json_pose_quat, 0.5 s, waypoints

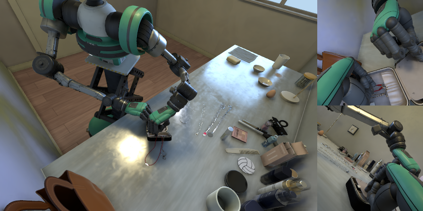R 246 383 39, -6 70 -71, -6 71 71, 0, tips 21 44 80, 17 48 124, 6 44 74, -10 40 66, -23 39 60. L 346 439 82, 41 19 -89, -54 84 -7, 0, tips 21 -44 80, 18 -47 124, 6 -44 75, -10 -40 66, -22 -38 60. Camera 656 506 621, -65 -16 -75, -36 93 11
{"right": {"position": [0.246, 0.383, 0.039], "rotation": [0.015, 0.037, -0.923, -0.382], "gripper": 0.000, "thumb": [0.021, 0.044, 0.080], "index": [0.017, 0.048, 0.124], "middle": [0.006, 0.044, 0.074], "ring": [-0.010, 0.040, 0.066], "little": [-0.023, 0.039, 0.060]}, "left": {"position": [0.346, 0.439, 0.082], "rotation": [0.231, -0.282, 0.931, 0.032], "gripper": 0.000, "thumb": [0.021, -0.044, 0.080], "index": [0.018, -0.047, 0.124], "middle": [0.006, -0.044, 0.075], "ring": [-0.010, -0.040, 0.066], "little": [-0.022, -0.038, 0.060]}}

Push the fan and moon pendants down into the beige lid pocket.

{"right": {"position": [0.247, 0.383, 0.037], "rotation": [0.015, 0.036, -0.924, -0.381], "index": [0.017, 0.046, 0.124], "middle": [0.006, 0.043, 0.075]}, "left": {"position": [0.346, 0.439, 0.066], "thumb": [0.021, -0.045, 0.080], "index": [0.017, -0.048, 0.125], "middle": [0.006, -0.044, 0.074]}}
